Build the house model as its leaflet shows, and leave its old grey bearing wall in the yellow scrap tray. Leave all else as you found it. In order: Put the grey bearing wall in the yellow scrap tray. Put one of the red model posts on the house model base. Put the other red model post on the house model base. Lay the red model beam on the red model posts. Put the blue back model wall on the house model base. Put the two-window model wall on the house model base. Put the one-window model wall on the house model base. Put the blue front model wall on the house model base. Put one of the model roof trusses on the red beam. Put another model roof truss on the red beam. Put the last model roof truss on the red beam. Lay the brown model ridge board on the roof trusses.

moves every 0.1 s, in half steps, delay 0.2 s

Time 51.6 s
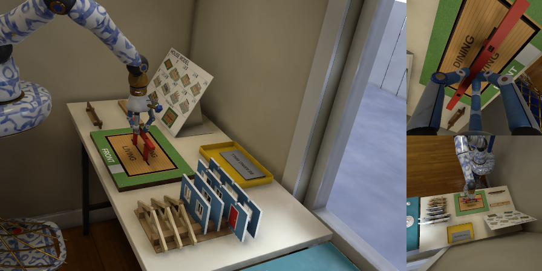C528 R465671572509600503411509456010t500482647i506509643m493509643e409555536

hold
hold
R500504500499500498500
R499510498499498498500t500514494i493492495m507492495
R500510500t500505498i498497498m502497498
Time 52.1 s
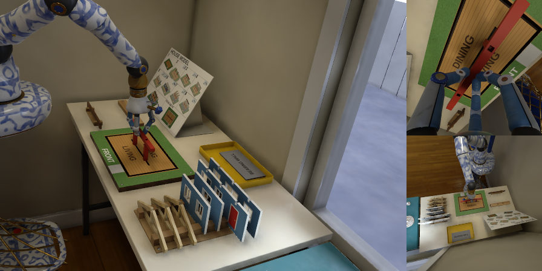C528 R465672572509600503411509456010t500482647i506509643m493509643e409556536

Rt500499500i501500500m499500500
Rt500499500i501501500m499501500
Rt500498500i502501500m498501500
Rt500498499i502501500m498501500
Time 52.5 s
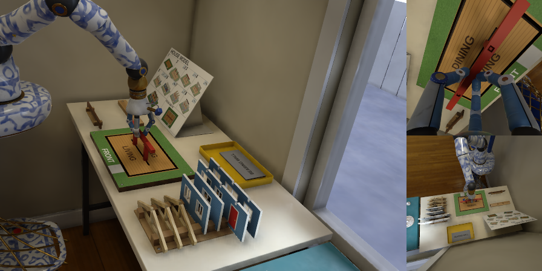C528 R466673572509600503411510455012t500481647i507509643m493509643e410556537

Rt500497499i503501500m497501500
hold
Rt500499500i505501502m495501502
Rt500501500i507500502m494500502
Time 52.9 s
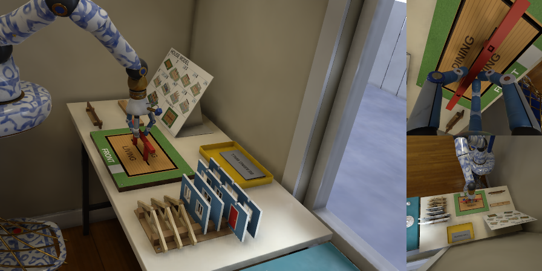C528 R466674572509600503411510455018t500478647i509511643m490511643e410557537

R499496498t500503500i507499503m493499503
R498482501t500503499i501497501m499497500
R503464503t500501500i503500502m498500501
R518450509497500499500
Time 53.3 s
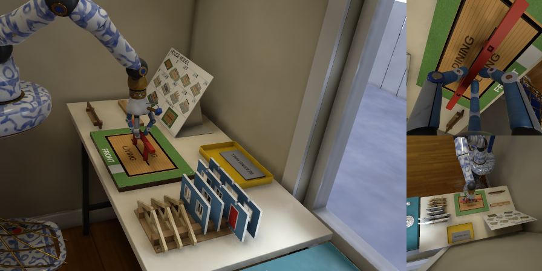C528 R465673572509600503411509455024t500479646i516510645m484510646e410556536

R535448515493500498500i502501501
R548462521482502496500
R553478524472502493500
R554486526465502491500
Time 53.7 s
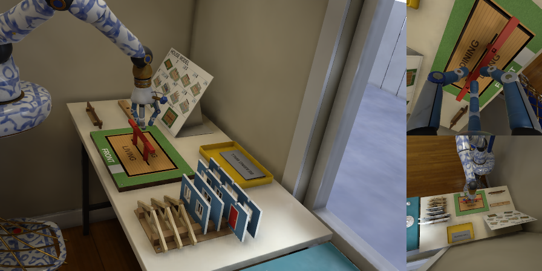C528 R471663574511599499411509455025t500479646i518510647m483510646e408553538

R553488524464504489500
R552490522464504489500
R550490522464502489500
R550490522464502489500
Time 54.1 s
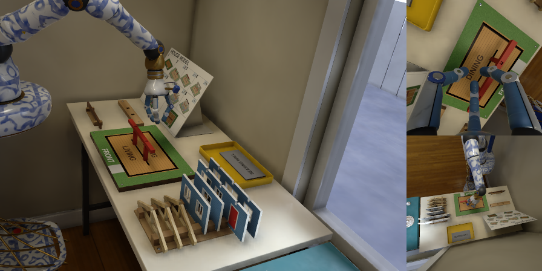C528 R482659579517595475410504456025t500479646i518510647m483510646e414555554

R550490522464502489500
R550490522462502488500
R552492522464502489500
R553498524469502490500
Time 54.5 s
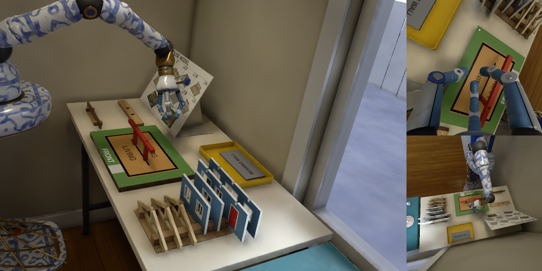C528 R492656583522586454410500457025t500479646i518510647m483510646e420564571

R550510521474500492500
R532522512485500495500
R517528505494498496500
R506518500
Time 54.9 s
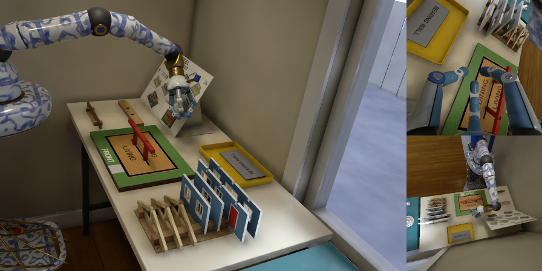C528 R504656588525572435409496459025t500479646i518510647m483510646e424581586

hold
hold
hold
B500498500
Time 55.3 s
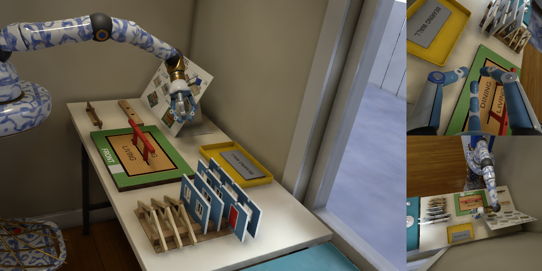C528 R505659588527571435409496459025t500479646i518510647m483510646e424586589

B500492500
B499485500
B499477500
B499470500
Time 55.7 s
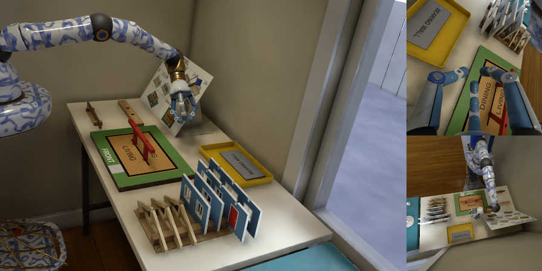C528 R506659586527571435409497459025t500479646i518510647m483510646e425585587

B499463501
B499457501
B499452500
B498448500
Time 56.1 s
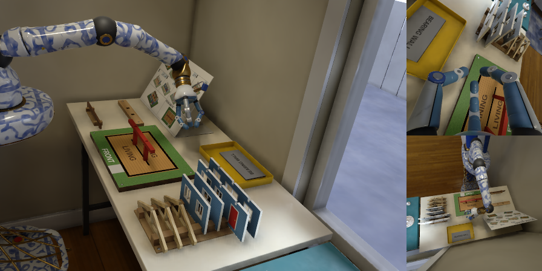C528 R512659573527571435409497458025t500479646i518510647m483510646e430585576

B498445500
B498442501
B498441501
B498442500
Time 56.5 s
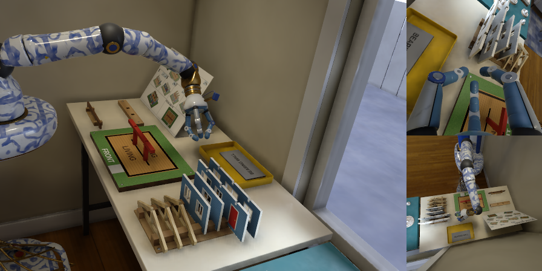C528 R522659552527571435409497458025t500479646i518510647m483510646e439585555

B498442500
B498444501
B499447501
B499450500
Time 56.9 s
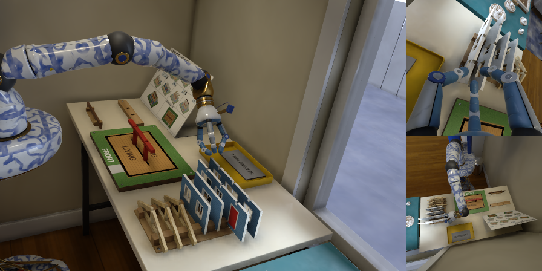C528 R531659532527571435409497458025t500479646i518510647m483510646e450585532

B498456500
B498461501
B499468501
B500475500
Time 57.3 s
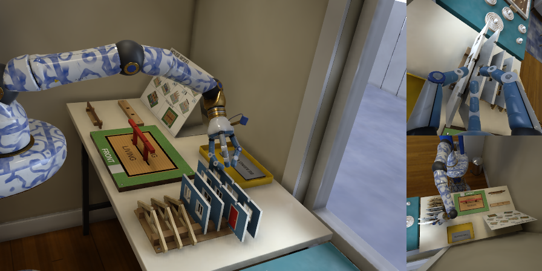C528 R541659510527571435409497458025t500479646i518510647m483510646e459585512

B500482500
B499490500
hold
hold
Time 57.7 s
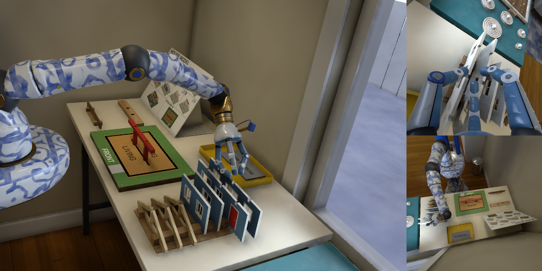C528 R545659501527571435409497458025t500479646i518510647m483510646e464585502

hold
hold
hold
hold
